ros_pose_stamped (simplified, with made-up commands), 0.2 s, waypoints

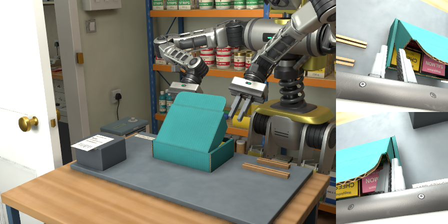R 487 -157 998, 76 13 -64, 16 -99 -1, 2. L 426 55 1021, 70 3 -71, 18 -97 14, 19. Base. Camera 1377 749 1390, -66 -69 -29, -72 70 -4
right_pose: {position: {x: 0.4866, y: -0.1570, z: 0.9983}, orientation: {x: -0.903, y: -0.070, z: -0.422, w: 0.039}}
right_gripper: {position: 0.0020}
left_pose: {position: {x: 0.4257, y: 0.0548, z: 1.0213}, orientation: {x: 0.918, y: 0.113, z: 0.380, w: 0.032}}
left_gripper: {position: 0.0186}
base: {forward: 0.0000, left: 0.0000, turn_left: 0.000}

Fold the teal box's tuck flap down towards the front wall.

right_pose: {position: {x: 0.4868, y: -0.1561, z: 0.9974}, orientation: {x: -0.904, y: -0.070, z: -0.420, w: 0.040}}
right_gripper: {position: 0.0004}
left_pose: {position: {x: 0.4258, y: 0.0588, z: 1.0235}, orientation: {x: 0.929, y: 0.158, z: 0.302, w: 0.147}}
left_gripper: {position: 0.0261}
base: {forward: 0.0001, left: 0.0000, turn_left: 0.000}
